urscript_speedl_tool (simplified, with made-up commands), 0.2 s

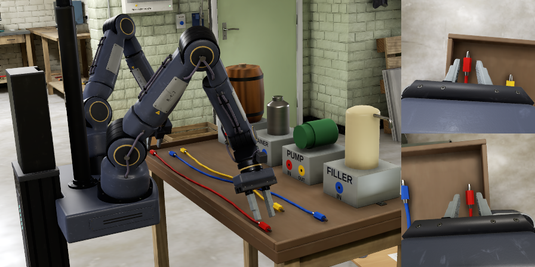R 144 638 1481, 22 88 -43, -89 0 -45, 34. L -219 639 2226, -22 85 47, 90 0 43, 34. Base. Camera 681, -1 26 97, 100 5 0

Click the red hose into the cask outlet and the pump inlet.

right: speedl(in_tool([-0.028, 0.003, 0.049, 0.00, 0.00, 0.00]), a=5)
right: rq_move(176)
left: speedl(in_tool([-0.035, 0.000, 0.054, 0.00, 0.00, 0.00]), a=5)
left: rq_move(176)
set_base([0.000, 0.000, 0.00])
